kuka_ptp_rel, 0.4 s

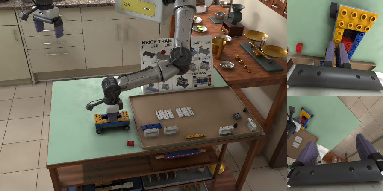R joints 99 28 -88 82 97 -98 54, 593 -139 437, 0 0 -100, 0 -100 0, 94. L joints 57 24 -77 71 63 -80 -4, 582 151 73, -1 0 -100, -77 -64 0, 8. Torso joints 468. Base. Camera 1385 711 958, -71 -36 -61, -47 88 4

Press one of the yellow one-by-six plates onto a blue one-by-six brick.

R: PTP_REL {A1 0.00, A2 0.11, A3 0.00, A4 0.18, A5 0.03, A6 -0.03, A7 0.07}
L: PTP_REL {A1 -0.93, A2 0.00, A3 -0.21, A4 0.07, A5 -0.59, A6 0.77, A7 0.28}
L: GRIP(0.0)
